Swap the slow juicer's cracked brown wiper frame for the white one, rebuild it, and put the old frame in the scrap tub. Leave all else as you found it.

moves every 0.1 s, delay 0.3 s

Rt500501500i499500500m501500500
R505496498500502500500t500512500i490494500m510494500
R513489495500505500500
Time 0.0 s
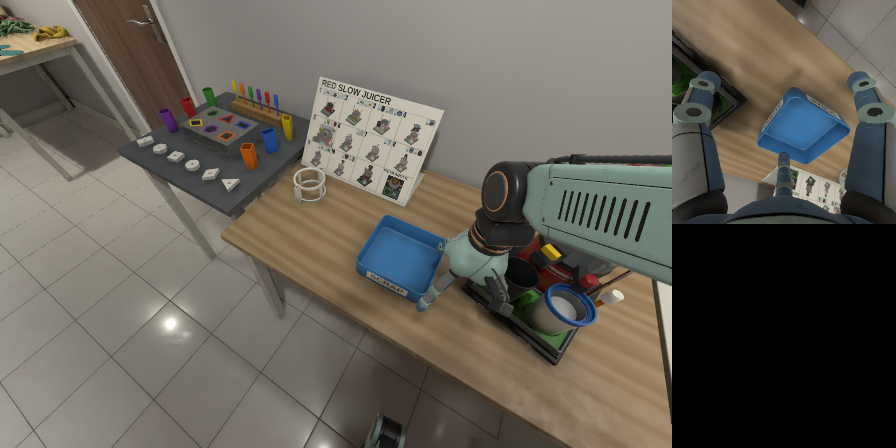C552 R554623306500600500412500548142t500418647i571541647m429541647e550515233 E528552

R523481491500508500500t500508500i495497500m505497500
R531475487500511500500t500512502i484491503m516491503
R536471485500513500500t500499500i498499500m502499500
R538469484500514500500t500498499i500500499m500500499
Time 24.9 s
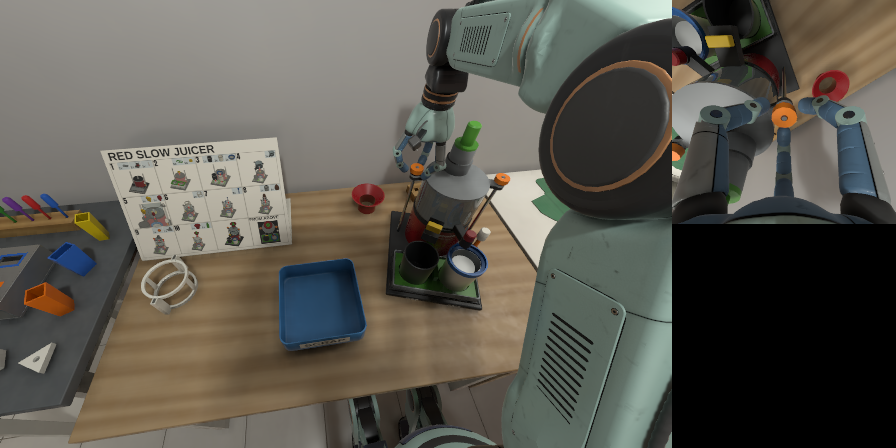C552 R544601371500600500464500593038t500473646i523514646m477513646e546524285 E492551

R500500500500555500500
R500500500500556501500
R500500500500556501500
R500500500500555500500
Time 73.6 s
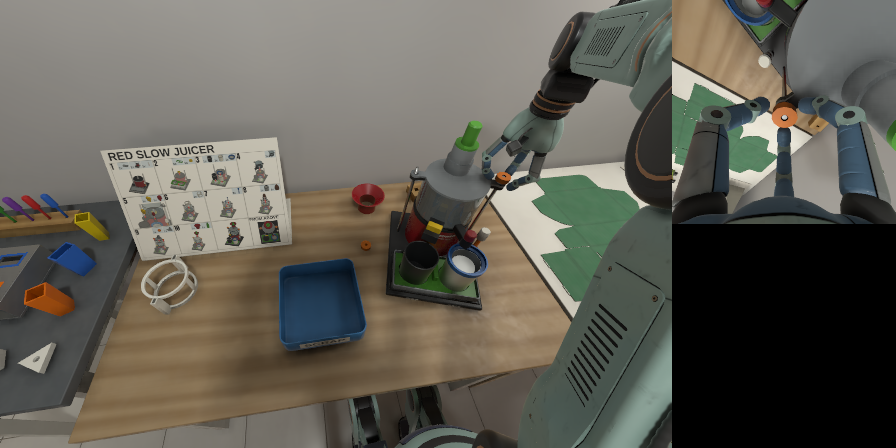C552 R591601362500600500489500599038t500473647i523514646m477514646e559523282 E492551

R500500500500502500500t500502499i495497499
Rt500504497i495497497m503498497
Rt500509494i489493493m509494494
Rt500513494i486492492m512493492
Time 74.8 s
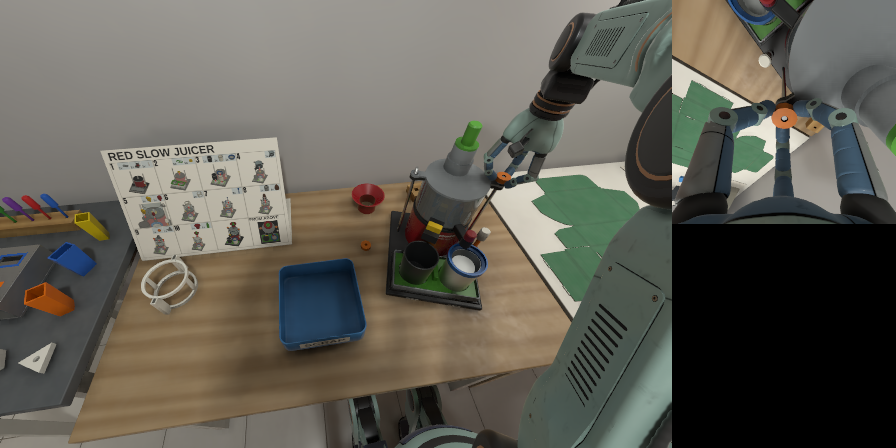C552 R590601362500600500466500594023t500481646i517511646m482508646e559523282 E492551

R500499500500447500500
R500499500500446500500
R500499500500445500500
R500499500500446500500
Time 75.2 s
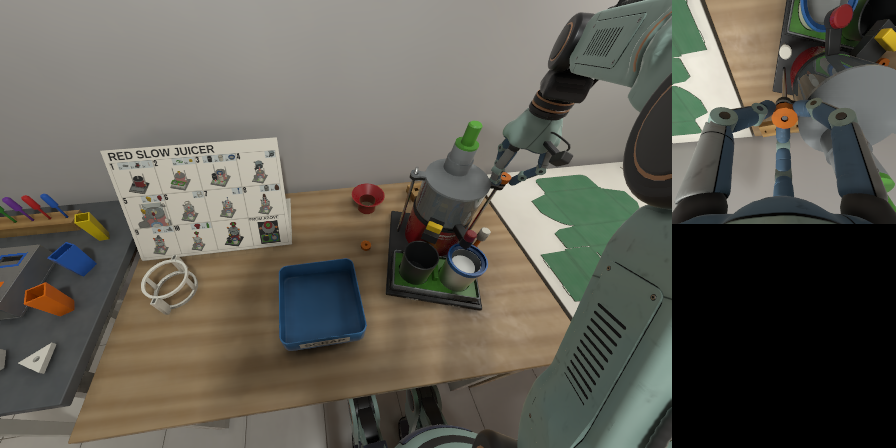C552 R591601362500600500409500541023t500481646i517510646m483509646e559524282 E492551

R500499499501447500500
R500499499500447500500
R500498500500449499500
R500499500500468500500
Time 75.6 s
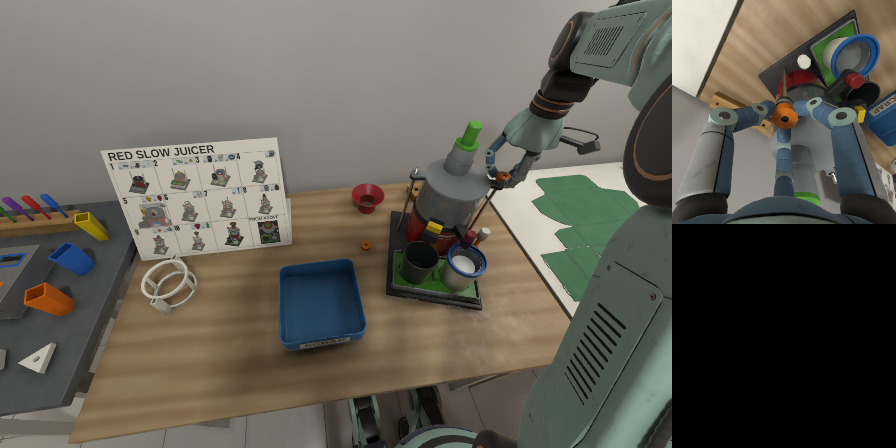C552 R591600362500600500408500462023t500481646i518510646m483510645e559524283 E492551

R500499499500488500500
hold
Rt500511495i488490493m512495494
R500499500t500509496i491492495m508497496
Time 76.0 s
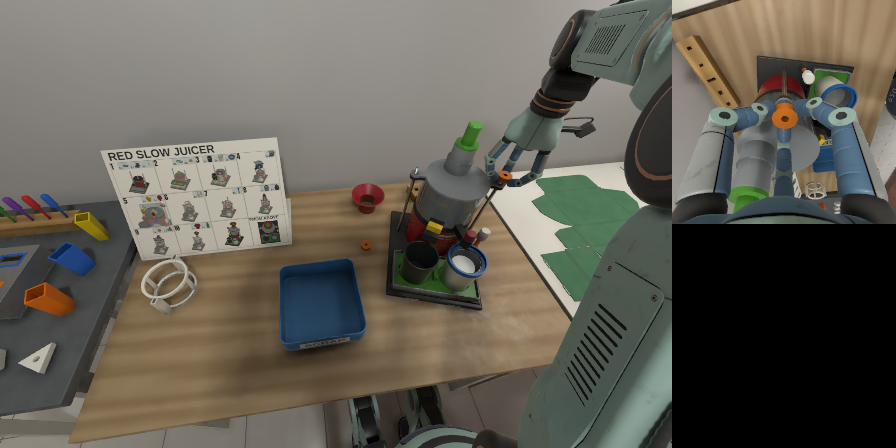C552 R591600362500600500444500417023t500481646i518510646m483510645e559523282 E492551

R500491500i490492494m509496496
R501483499500501500500t500509497i490492495
R505482499500505500500
R511487499500510500500t500509496
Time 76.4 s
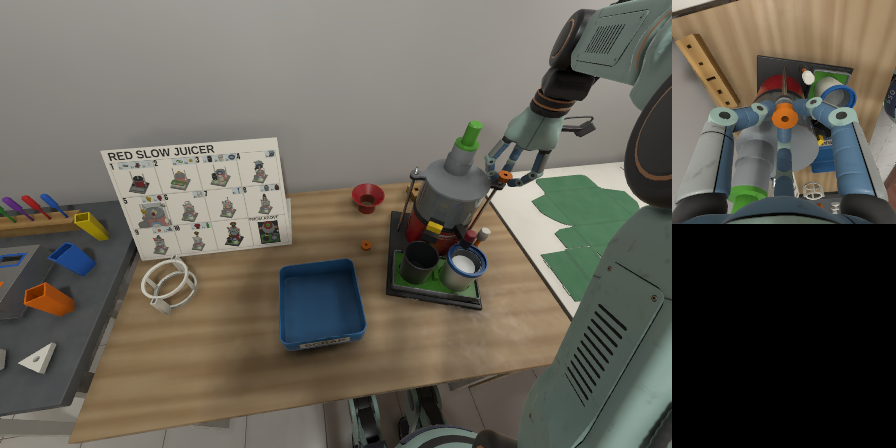C552 R590599362500600500444500417023t500481646i518510646m483510645e559523282 E492551

R518495498500517500500
R524501497500523500500t500510496i488492494m509494496
R525505498500524500500
R524508498500523500500
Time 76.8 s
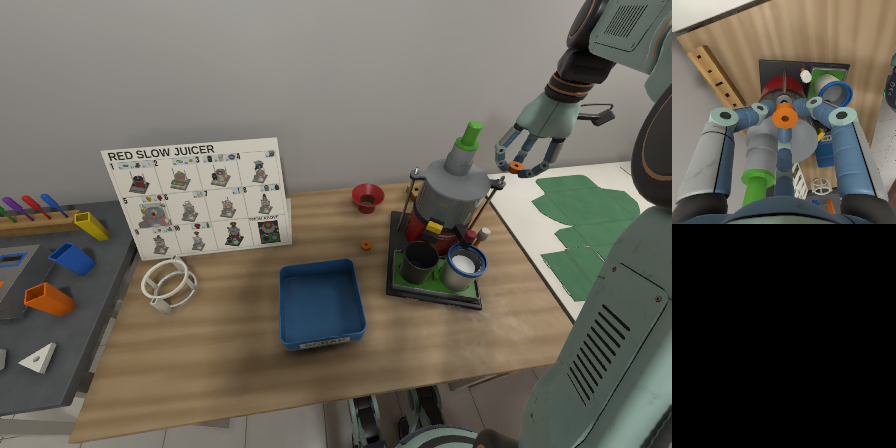C552 R594593362500600500435500424024t500481646i518510646m484510645e560523282 E492551

R520514498500520500500t500510495i487491493m510494495
R516522498500516500500
R513532499500512500500
R510541499500509500500
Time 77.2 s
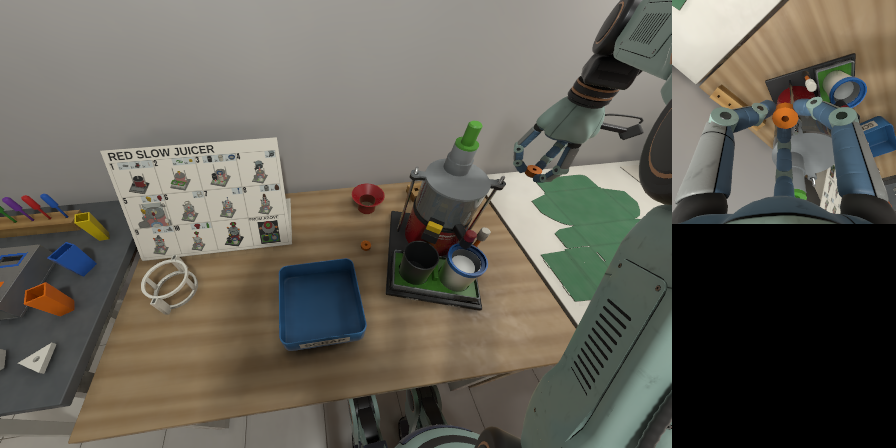C552 R604596361500600500413500451023t500481646i518510646m483510646e564525283 E492551

R508546499500507499500
R507549500500507499500t500511495i486490492m511493494
R507551500500507500500t500512495i485490492m512492494
R507552499500507500500
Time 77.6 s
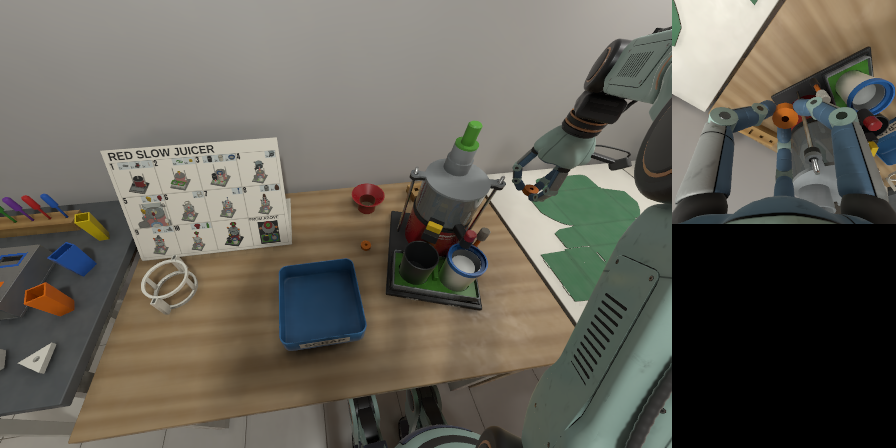C552 R610611360500600500406500466023t500481646i518510646m483510646e567527286 E492551

R507551499500507500500m512493494
R506550499501507500500
R507549500501506499500
R507547499500506499500
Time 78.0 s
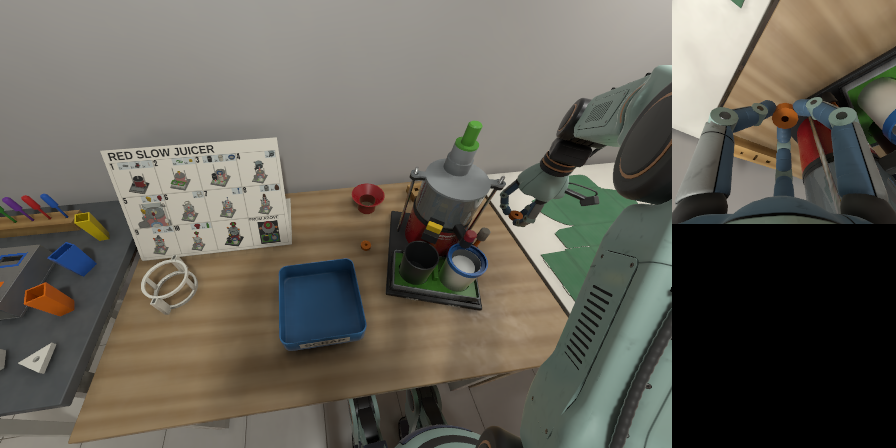C552 R613633360500600499403500477023t500481646i518510646m483509645e571533292 E492551

R504538500500504500500
R502528500
R500518500t500511495i488491493m510495495
R500513499t500509496i490492494m507496497
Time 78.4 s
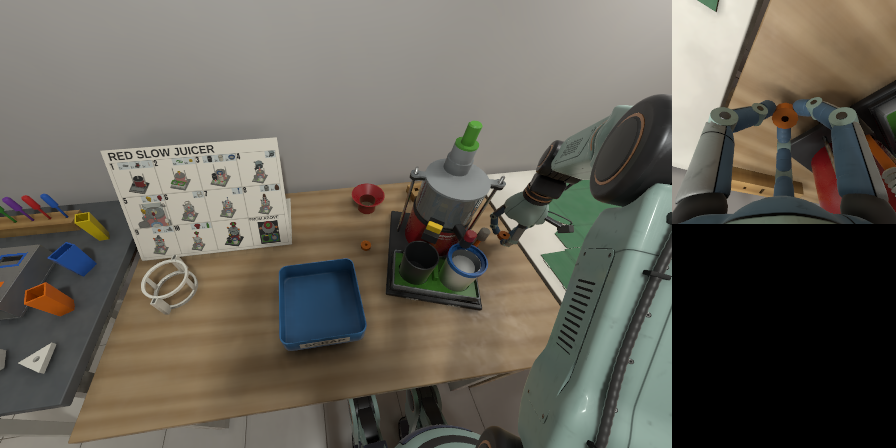C552 R615654359500600499401500486023t500481646i518510646m483509645e576541299 E492551

R500507500
hold
Ri489491494m508495496
Rt501510495i487491493m510494495
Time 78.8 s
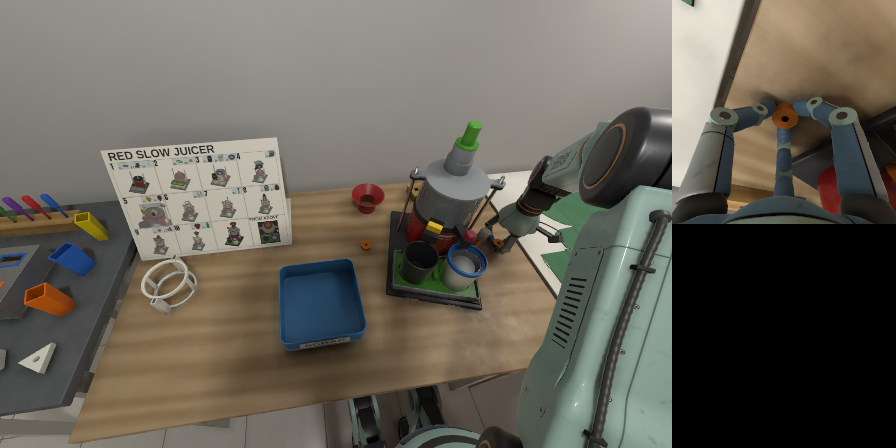C552 R616662359500600500401500486023t500481646i518510646m483510646e578545302 E492551

Rt500508496i490492495m508495496
R500500500t500503499i497497499m503498499
Rt500499500i501501500m499501500
Rt500497500i503502500m497502500
Rt500495500i504502500m496503500
hold
Rm498501500
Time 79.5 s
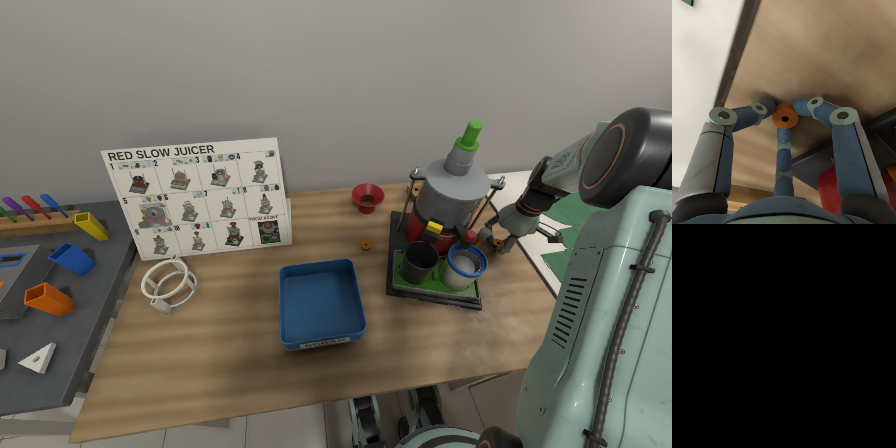C552 R616662359500600500401500486026t500480646i519511646m482511646e578545302 E492551

Ri502501500
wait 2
R500488500
R499475500500501500500
R496461501500502500500t500499500i499500500m499500500
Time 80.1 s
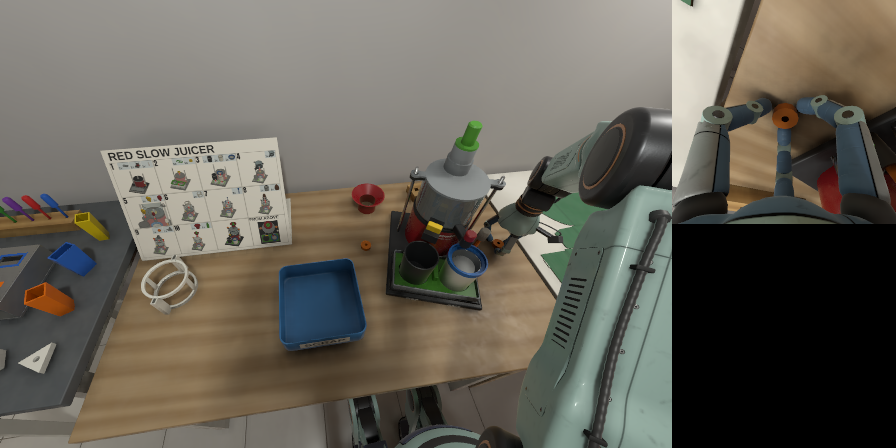C552 R616662359500600500401500486034t500475646i523513646m479513646e578545302 E492551

R493452502500503500500t500493501i505503501m494504501
R491448503500504500500t500481501i515509501m484509501
R490447503500505500500
R490448503500506500500m489506500
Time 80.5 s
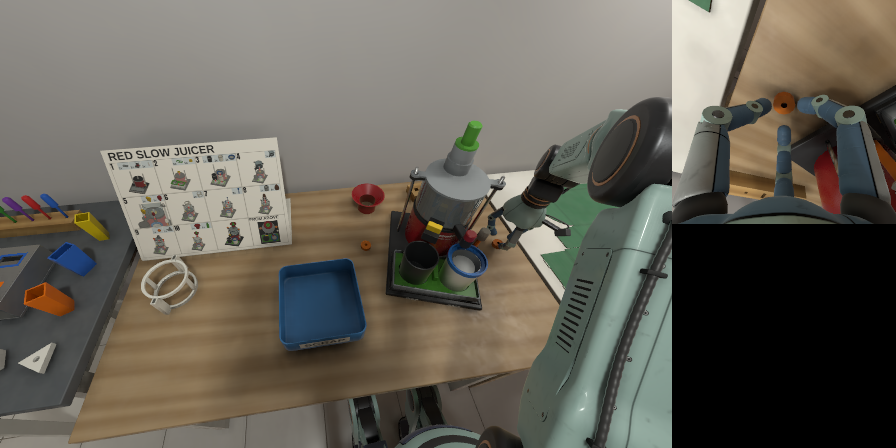C552 R615652360500600500401500487035t500475646i523513646m479512646e576541299 E492551

R489448504500506501500
R487448504500506501500
R486449504499507500500m499501500
R484450506499509500500
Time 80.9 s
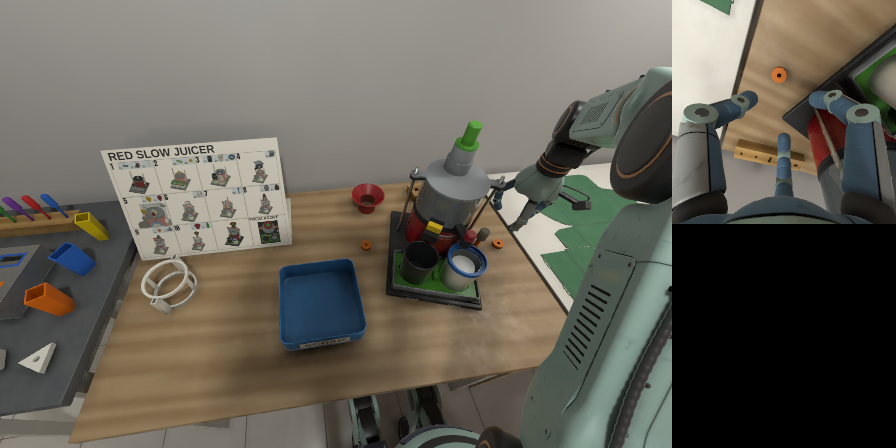C552 R611629361501600500400501495068t500457647i536521647m464521647e570532292 E492551

R481451507500510500500
R477453507500511501500
R473455508500514501500
R469458511500516500500
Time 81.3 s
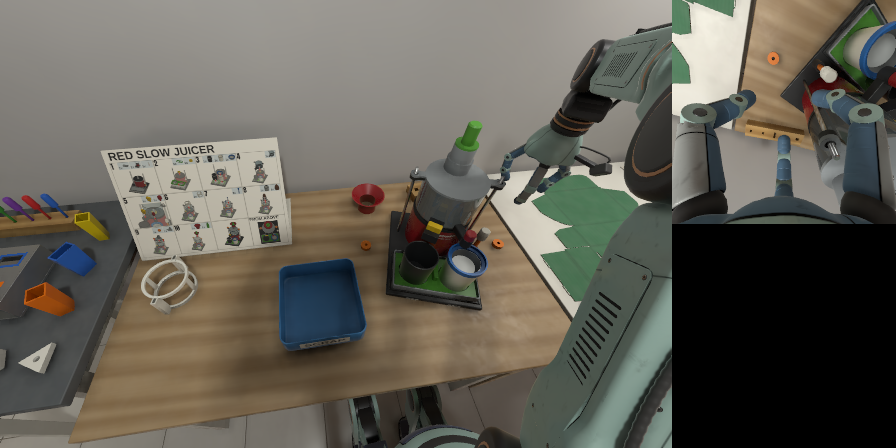C552 R605606363500600500400500506071t500456647i538522647m463522647e565527287 E492551

R467460511500517500500
R466462511500518501500
R467465511500517501500
R468473511499517501500
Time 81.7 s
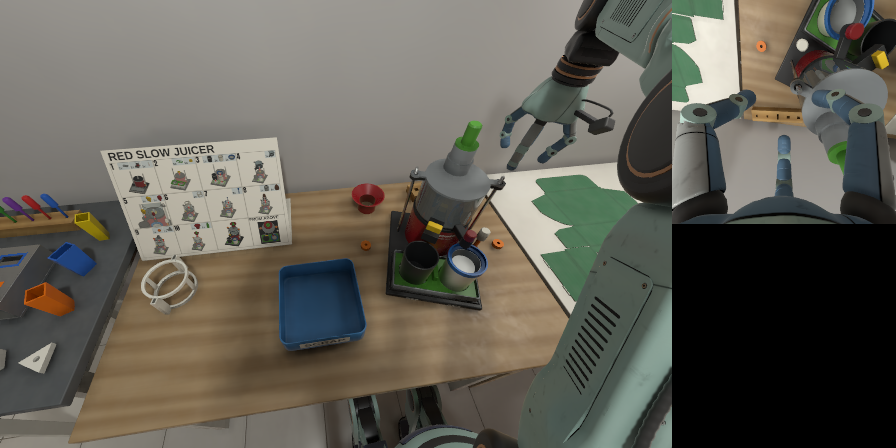C552 R593586367501600500403501526071t500456647i538522647m463522647e561526286 E492551

R469482510499516501500
R473492509500514501500
R478501507500512500500
R487513504500507500500
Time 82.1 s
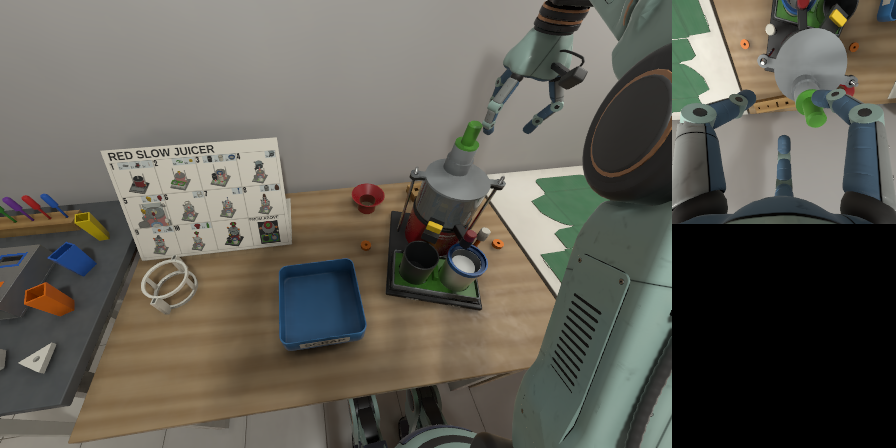C552 R579571372500600500414500551071t500456647i538522647m463522647e558528289 E492551

R494524502
R498535501
R500541501
R500537500
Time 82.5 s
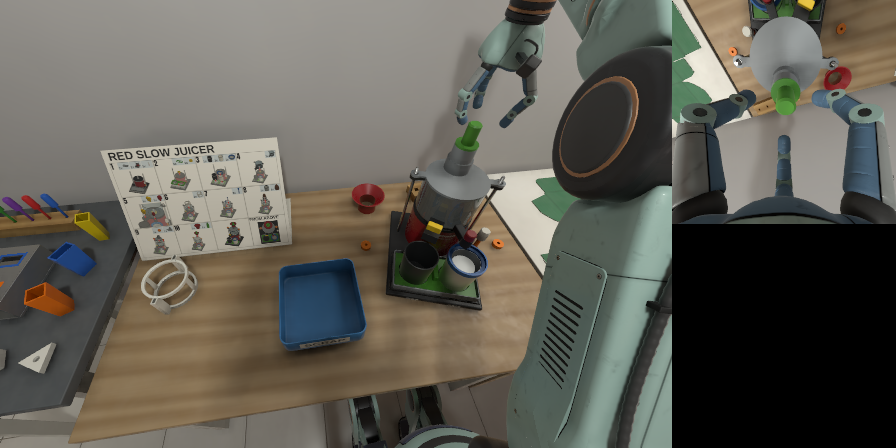C552 R569572375501600500424501564071t500456647i538522647m463522647e555529291 E492551

R500525500
R500513500
hold
hold
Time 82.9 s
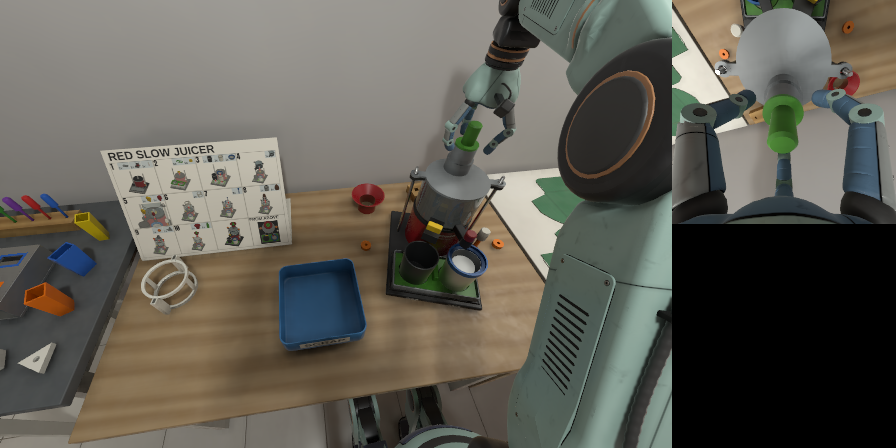C552 R569588375500600500424500564071t500456647i538522647m462522647e554528289 E492551

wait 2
Rt500507500i495497500m505497500
Rt500513500i489494500m510494500
Rt500513500m510494500
Rt500513500i489494500m510494500
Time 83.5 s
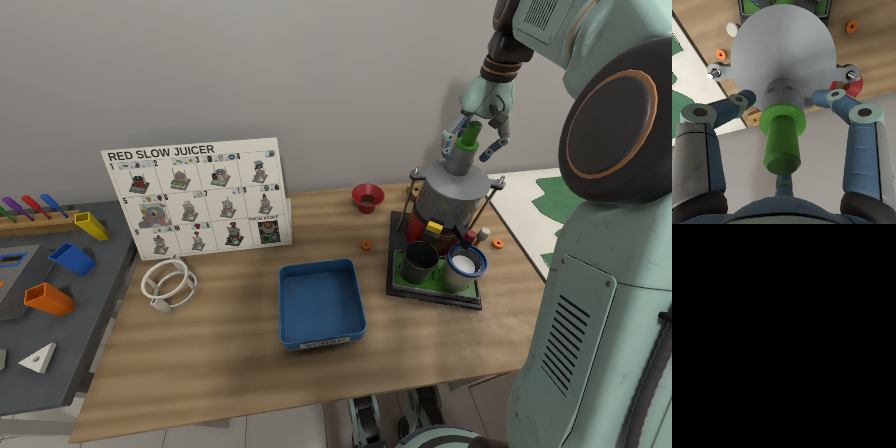C552 R569591375500600500423500564071t500456647i538522647m462522647e554528289 E492551

Rt500503500i490494500m510494500
Rt500508497i492495497m509495497
Rt500518492i480488490m521487490
R500501500500501500500t500521490i477488487m523486487
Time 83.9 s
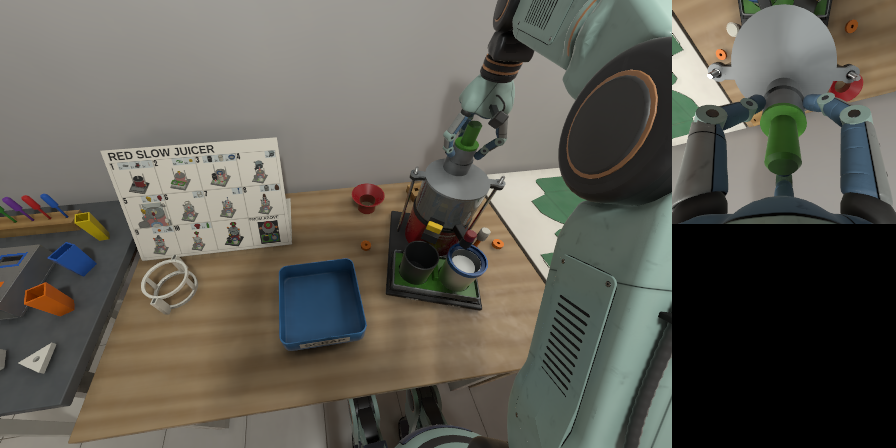C552 R569591375500600500423500564048t500469647i528516647m472517647e554528289 E492551

Rt500522490i475486486m525484486
Rt500524489i472485484m528482484
Rt500526488i470483482m531480482
hold
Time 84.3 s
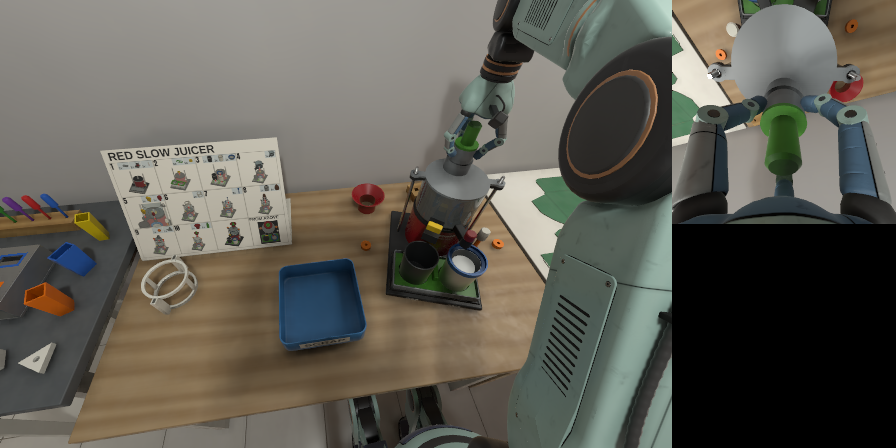C552 R569591375500600500424500565044t500470647i526515647m473516647e554528289 E492551

hold
Rm530480481
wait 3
R500488500
R500477499
R502473498
R504475496
R510481492500505500500
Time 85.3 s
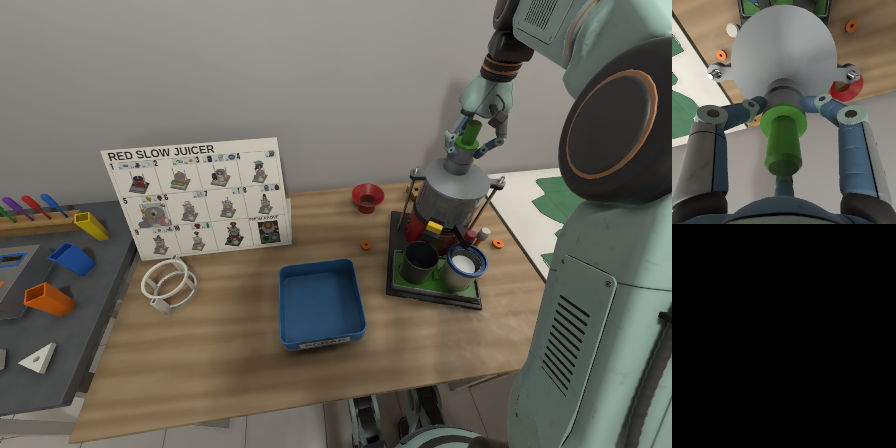C552 R569589375500600500424500565043t500471646i525514646m474516646e554528289 E492551

R517489487500510500500
R526495479500514500500
R533497473500517500500
R538498469499520500500
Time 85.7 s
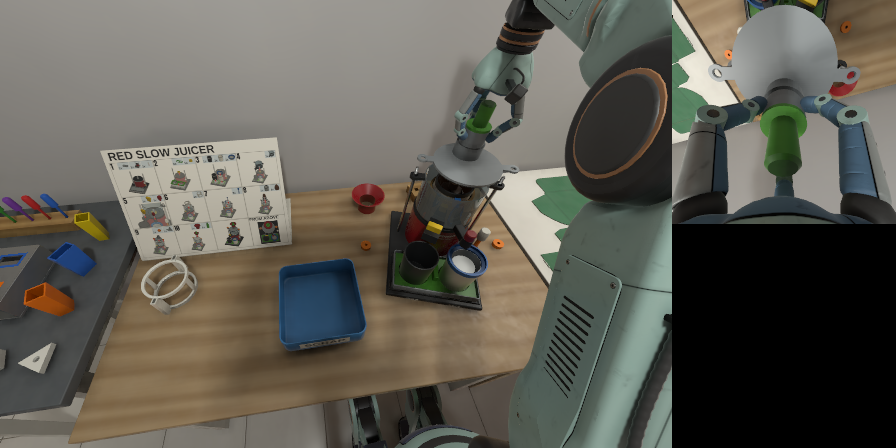C552 R571579373500600500426500567043t500471646i525515646m474516646e555527288 E492551

R540498469499521500500
R541498468500521500500m529479482
R541498468500521500500
R540500468499521499500
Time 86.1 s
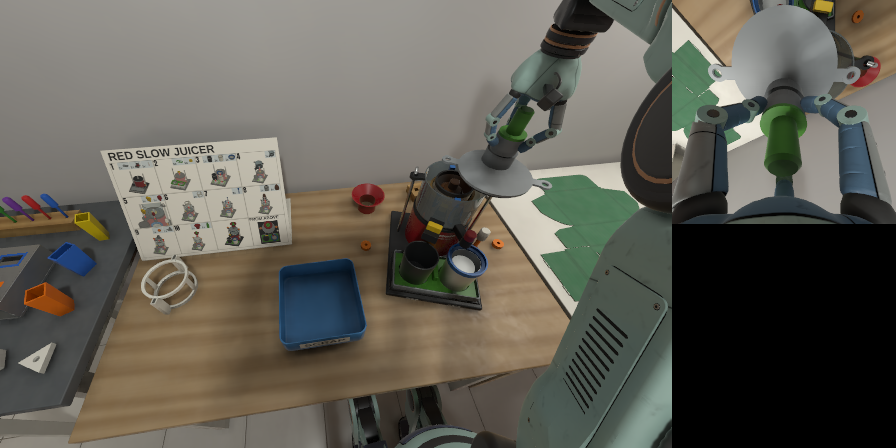C552 R585578362500600500445500584043t500471646i525515646m474516646e557522280 E492551

R539505469499521499500
R535516472499519500500
R530526477500516500500
R522537483500511499500
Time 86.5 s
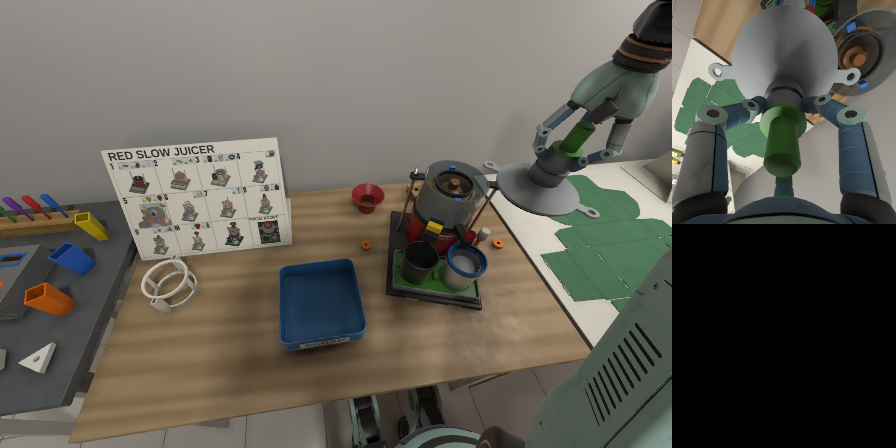C552 R602577348500600500474500597043t500471646i525515646m473515646e559518272 E492551

R515544488499506499500
R509549493499503500500
R507550495500503500500
R505551496500503499500
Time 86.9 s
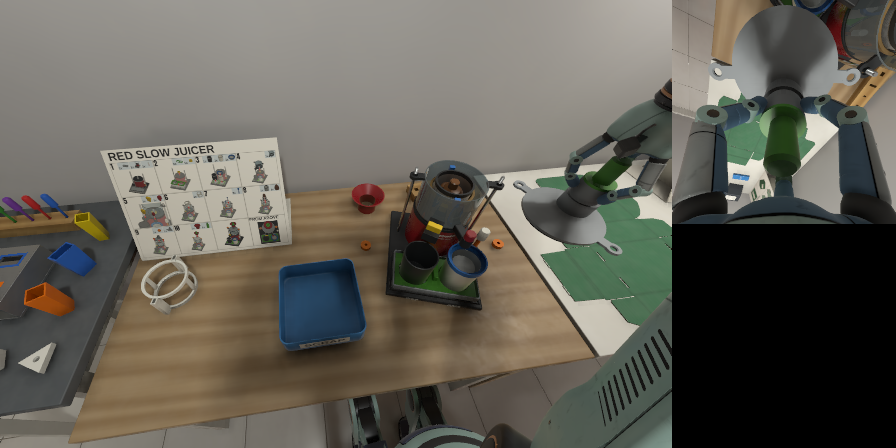C552 R615588338500600500498500600043t500471646i524515646m473515646e561517270 E492551

R504550496500502499500
R504550497500502500500
R505551497500503500500
R505551496
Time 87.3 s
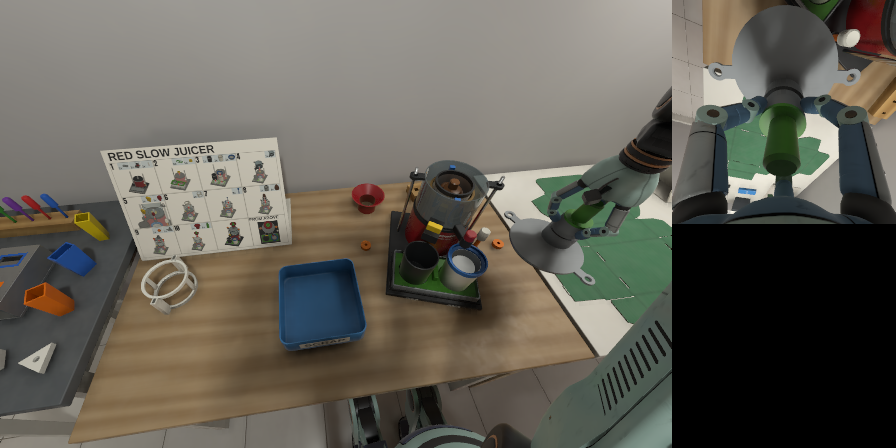C552 R619611335500600500503500600043t500471646i524515646m473515646e565519273 E492551

R504548496500502500500
R503538497
R501527499
R500518500i472482483m531480481
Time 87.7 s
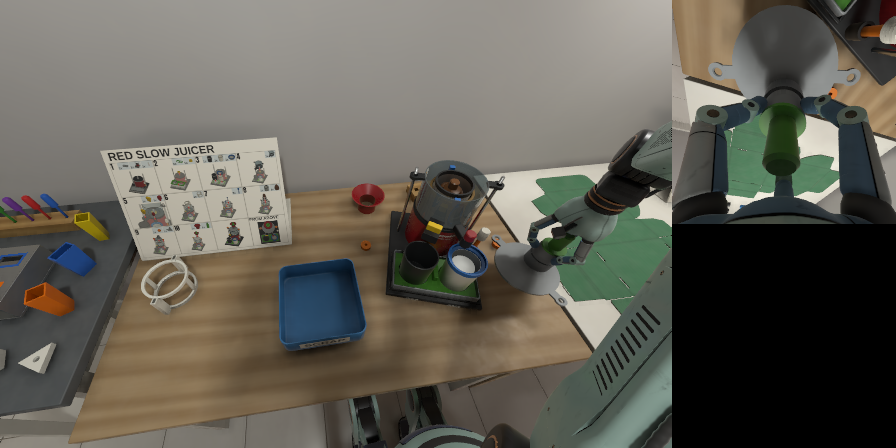C552 R621633333500600499506501600043t500471646i524515646m473515646e570524280 E492551

R500512500
R500506500
hold
hold
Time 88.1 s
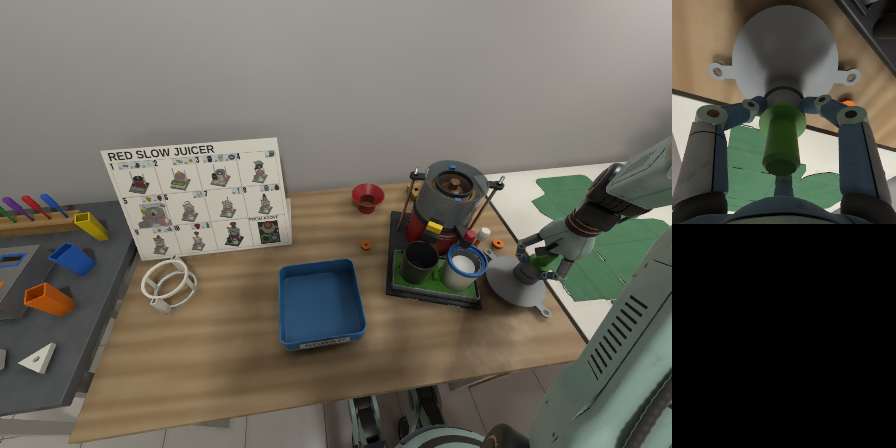C552 R622647333500600499508501600043t500471646i524515646m473515646e575529285 E492551

Rt500514495i485490493m517489493
Rt500500501i499500500m501500500
Rt500498500i502501500m498501500
Rt500496500i503502500m497502500
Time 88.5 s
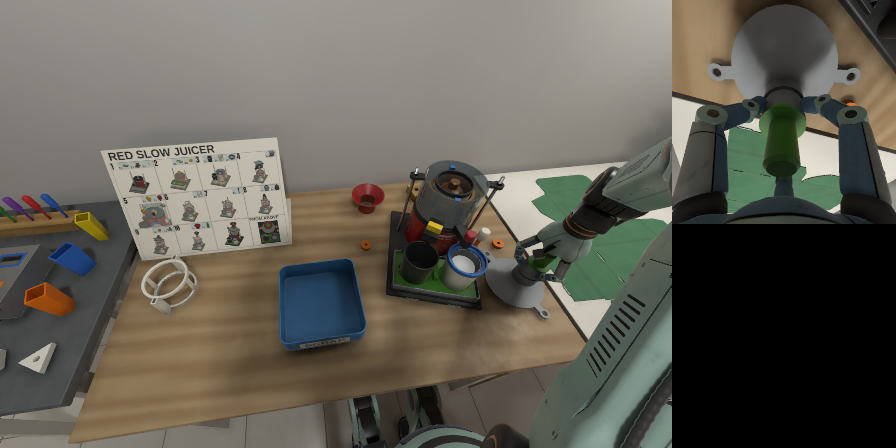C552 R622648333500600499508501600043t500471646i525515646m473515646e575529286 E492551

Rt500490499i509505500m491505500
Rt500487499i512507500m489506500
Rt500491500i509505500m493504500
Rt500497500i504502500
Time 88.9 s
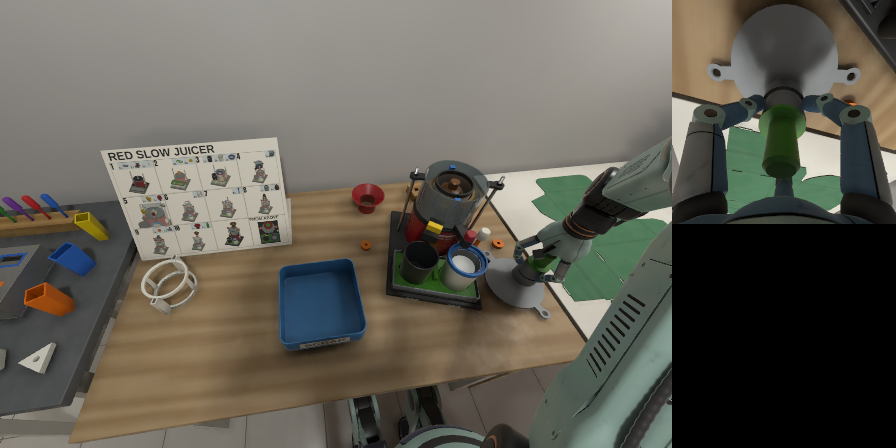C552 R622648333500600499508501600050t500467647i528516646m470517646e575529286 E492551

R500495500
R500484500
R500472500
R499460499
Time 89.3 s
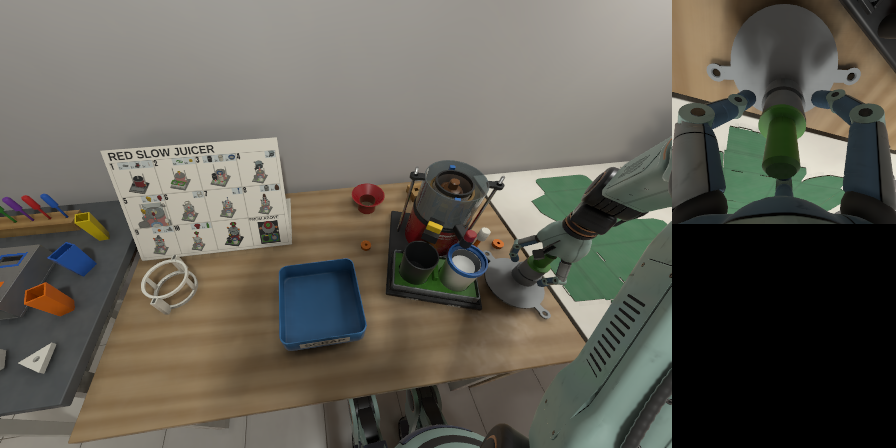C552 R622648333500600499508501600071t500456646i537521646m462522646e575529286 E492551

R499455500
R497460502
R493467504500499500500t500490500i509505500m492505500
R486471509500497500500t500488500i511506500m490506500
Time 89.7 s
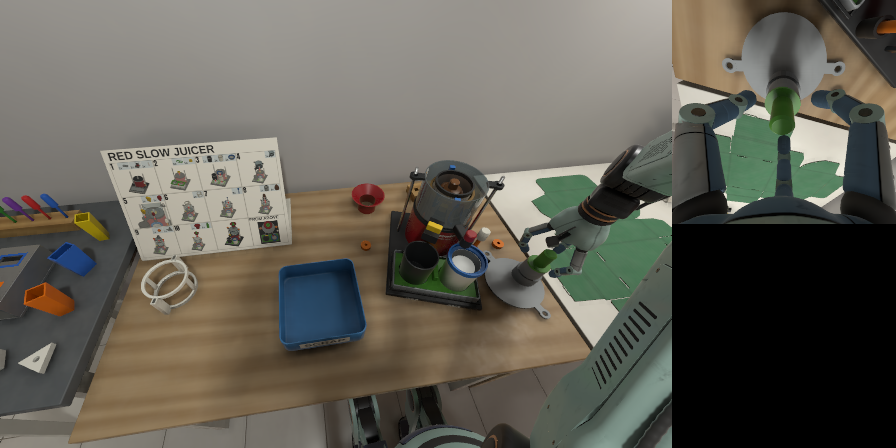C552 R621634333500600500508500600070t500457646i537521646m462522646e572525281 E492551

R478472513500495500500
R471468518500493500500i505503500
R467465520500493501500m498501500
R467465521500493501500
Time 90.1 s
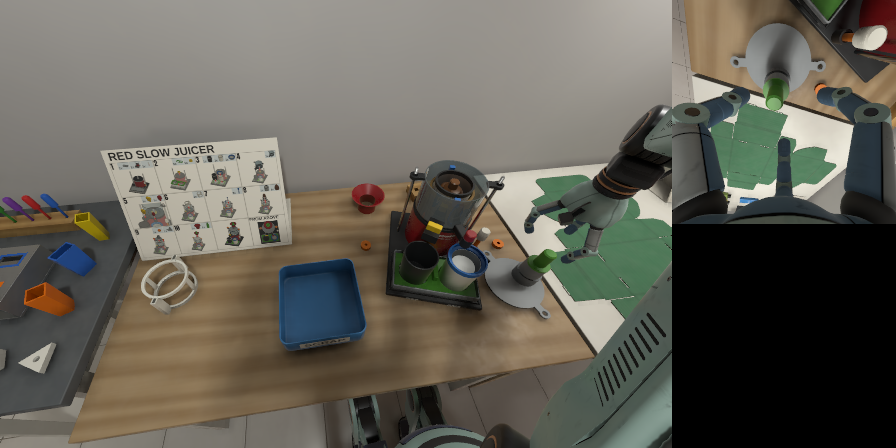C552 R617620335501600500505500600088t500448646i545526646m455526646e566521276 E492551

R467466521500492500500
R465468521500492500500
R468474519500493501500
R476483515500495501500
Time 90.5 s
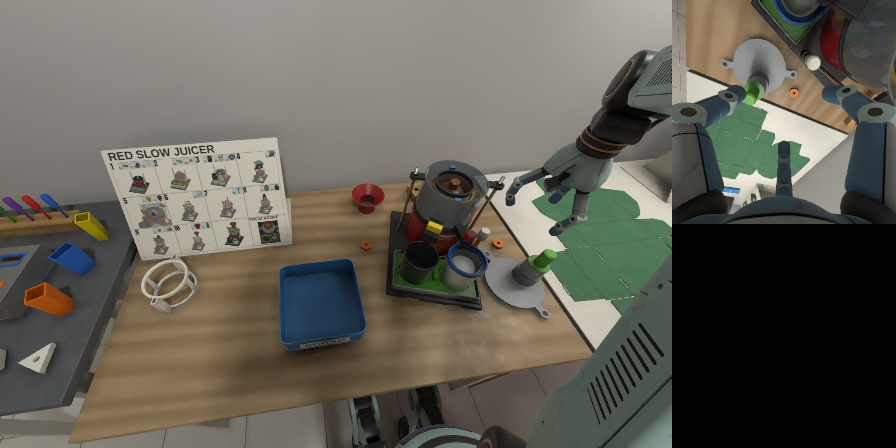C552 R603605344501600500494500600094t500445646i548527646m452528646e560519273 E492551

R480490513500495501500
R477496515500495501500
R473499517500494501500
R470500518500493500500
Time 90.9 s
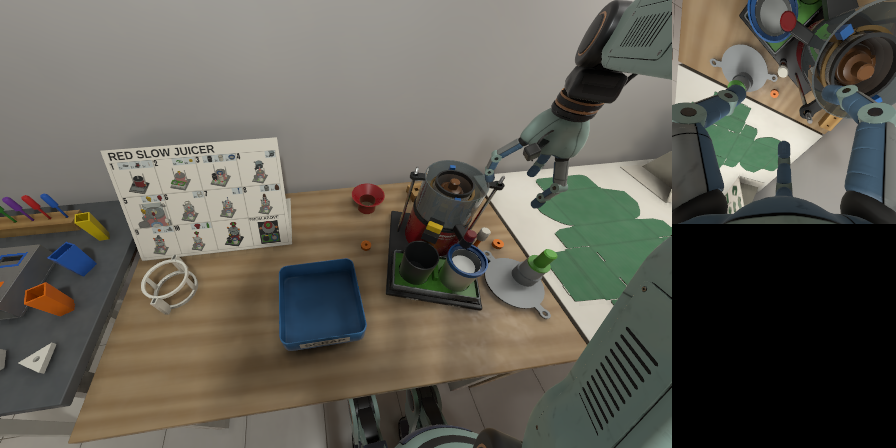C552 R591595352501600500484500599094t500445646i548527646m452528646e556518273 E492551

R471502518501494500500
R473506517501494501500
R475508515500494501500
R478508513500495500500
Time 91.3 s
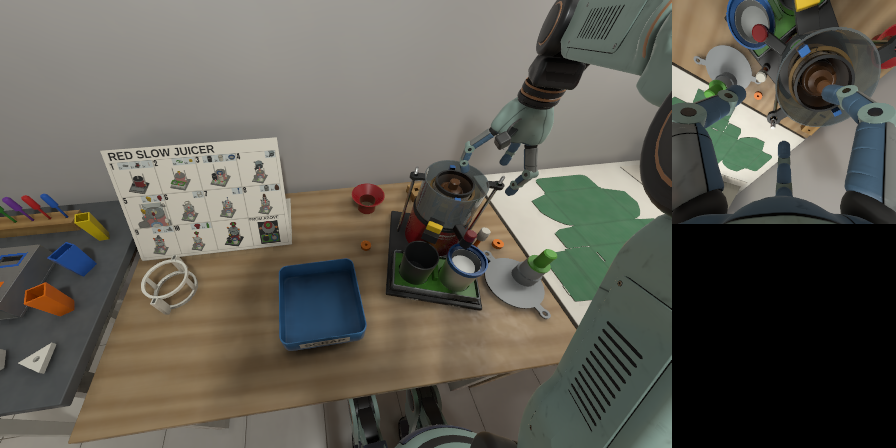C552 R579594359501600500475501597094t500445646i548527646m452528646e555520276 E492551

R484506510501497500500
R492503505
hold
hold
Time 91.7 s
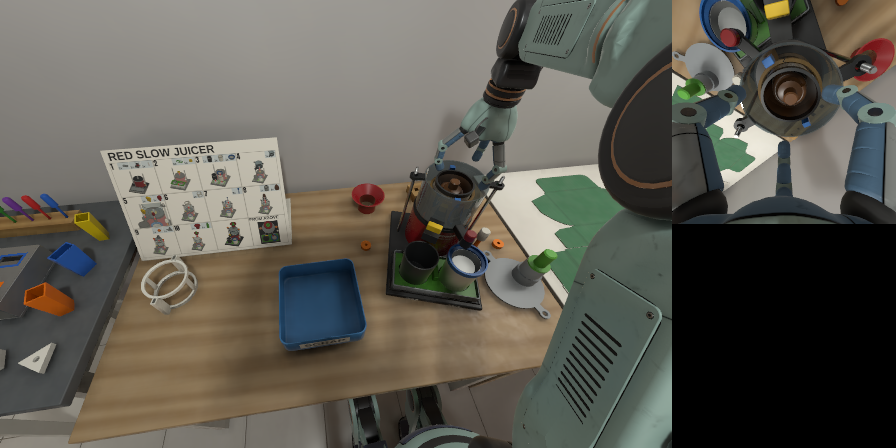C552 R569597365500600500467500595094t500445646i548527646m452528646e553522281 E492551

hold
hold
R501510500
R501521501
R500524501
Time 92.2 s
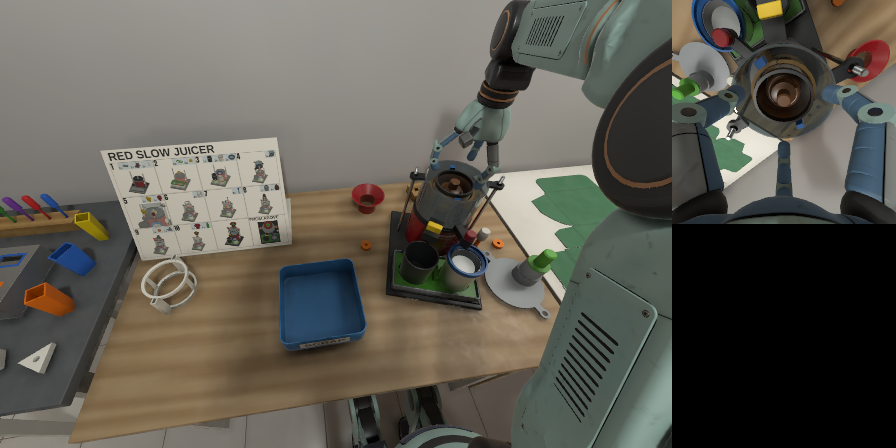C552 R567598366500600501467500594094t500445646i548527646m452528646e552522281 E492551

R500521500500499500500
R500512499
R500505500
hold
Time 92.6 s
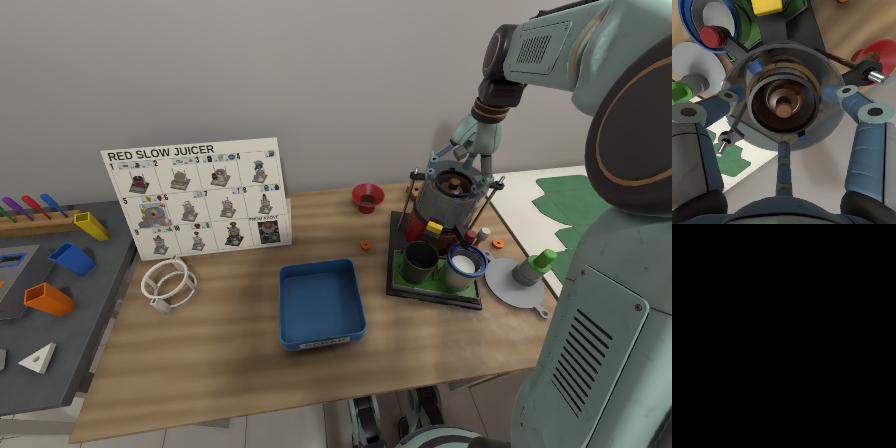C552 R567606366500600500467500594094t500445646i548527646m452528646e552523283 E492551

hold
Rt500507500i494497500m505497500
Rt500503500i497499500m502499500
Rt500508500i490494500m510494500
Rt500513499i483490498m517490498
